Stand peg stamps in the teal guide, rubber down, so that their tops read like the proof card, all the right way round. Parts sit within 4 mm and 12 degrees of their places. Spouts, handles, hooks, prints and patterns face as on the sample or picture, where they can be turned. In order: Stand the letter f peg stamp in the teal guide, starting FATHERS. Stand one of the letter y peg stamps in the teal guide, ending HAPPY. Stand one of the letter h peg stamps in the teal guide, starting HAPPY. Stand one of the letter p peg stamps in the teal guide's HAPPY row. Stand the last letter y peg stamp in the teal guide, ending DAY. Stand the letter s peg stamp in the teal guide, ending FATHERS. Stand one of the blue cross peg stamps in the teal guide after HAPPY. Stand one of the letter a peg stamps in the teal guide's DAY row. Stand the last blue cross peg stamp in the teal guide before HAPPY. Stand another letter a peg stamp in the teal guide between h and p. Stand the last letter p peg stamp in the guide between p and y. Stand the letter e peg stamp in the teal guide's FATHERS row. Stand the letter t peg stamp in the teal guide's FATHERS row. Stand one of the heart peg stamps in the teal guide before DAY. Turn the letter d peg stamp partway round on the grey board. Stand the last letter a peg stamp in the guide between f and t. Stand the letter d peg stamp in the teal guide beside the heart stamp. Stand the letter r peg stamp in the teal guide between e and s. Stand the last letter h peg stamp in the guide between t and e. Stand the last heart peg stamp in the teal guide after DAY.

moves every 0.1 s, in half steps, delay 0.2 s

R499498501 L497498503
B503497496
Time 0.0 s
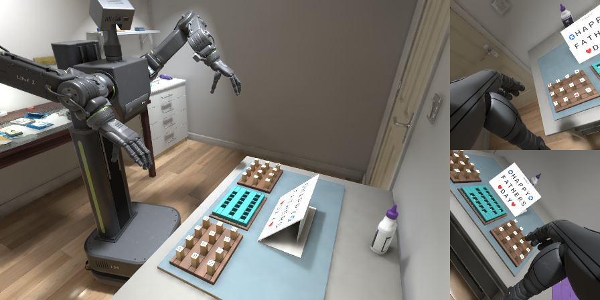C527 R439586399500600500598500480081t513490603i518589604m503590605r489590602l476588586e346523416 L501565497500600500402500520081t513510603i518411604m503410605r489410602l476412586e462509576

B511490487
R500500500 L501500499 B522481475
B532472464
B539465456
B542461452
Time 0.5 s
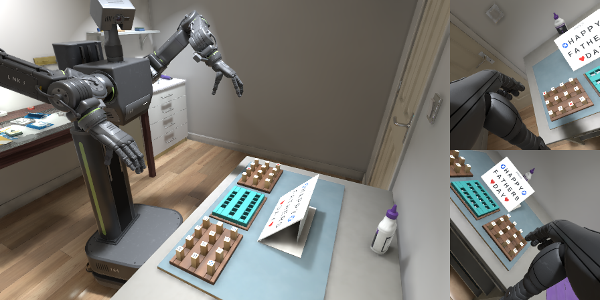C527 R437585390500600500597500475081t513490603i518589604m503590605r489590602l476588586e345523412 L504564485500600500403500525081t513510603i518411604m503410605r489410602l476412586e468509567

B542460451
B540463454
B535468460
B527476469
B516485481
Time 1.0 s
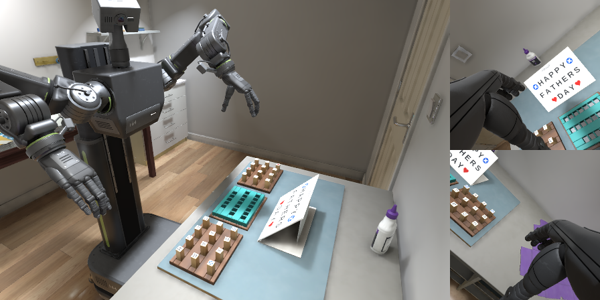C527 R428587352500600501590500457081t513490603i518589604m503590605r489590602l476588586e341523392 L512565431500600501410500543081t513510603i518411604m503410605r489410602l476412586e493509518

B506494492
L495496511
hold
hold
hold
